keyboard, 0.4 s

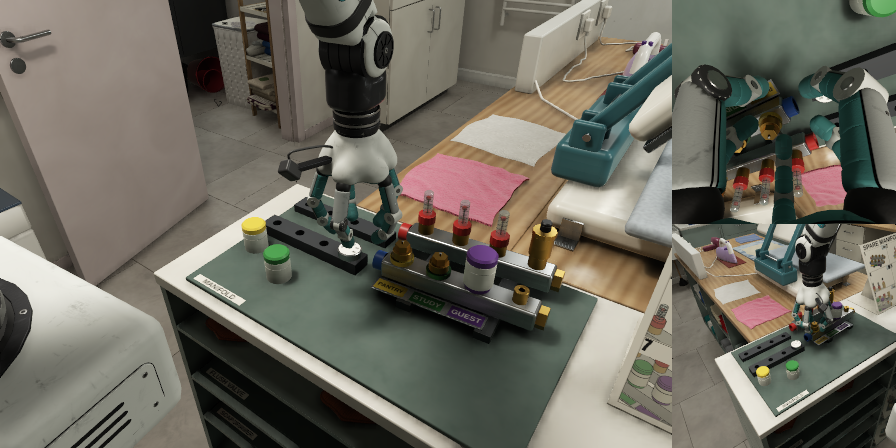R 19 405 591, 0 100 0, 41 0 91, 53, tips 0 -35 146, 33 -10 146, 20 28 146, -21 28 146, -33 -10 146. Base. Camera 538, -2 56 83, 100 3 0

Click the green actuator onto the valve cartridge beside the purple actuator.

> a89 f14 w26 q28
